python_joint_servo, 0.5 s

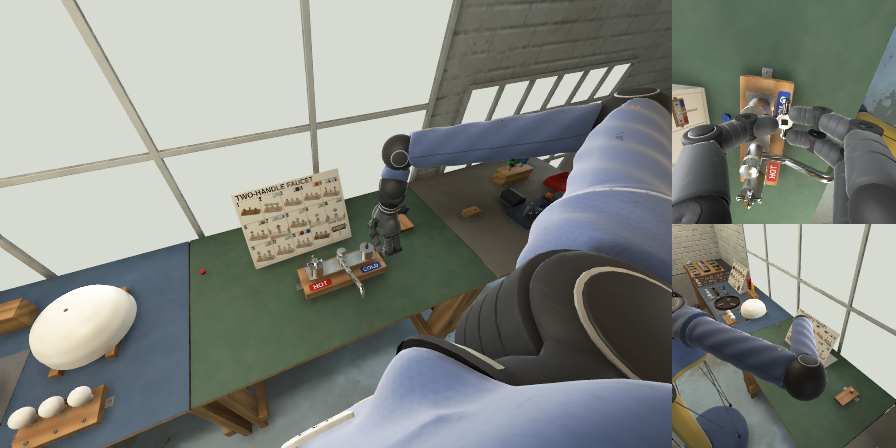R joints 97 80 -115 126 -74 -10 -38, 504 -506 153, 2 0 -100, -99 14 -1, 9, tips 0 -18 159, 15 14 160, -15 14 160. Torso joints 878. Base. Camera 121 -56 846, 58 -40 -71, -57 -82 0
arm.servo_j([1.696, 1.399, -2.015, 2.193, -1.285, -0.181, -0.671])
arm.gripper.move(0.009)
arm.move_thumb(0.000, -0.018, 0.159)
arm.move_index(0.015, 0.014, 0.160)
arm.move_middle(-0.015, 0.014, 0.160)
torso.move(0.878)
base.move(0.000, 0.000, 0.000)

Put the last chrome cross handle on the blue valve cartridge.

arm.servo_j([1.688, 1.294, -1.974, 2.149, -1.302, -0.137, -0.524])
arm.gripper.move(0.000)
arm.move_thumb(0.000, -0.013, 0.156)
arm.move_index(0.015, 0.011, 0.158)
arm.move_middle(-0.015, 0.010, 0.158)
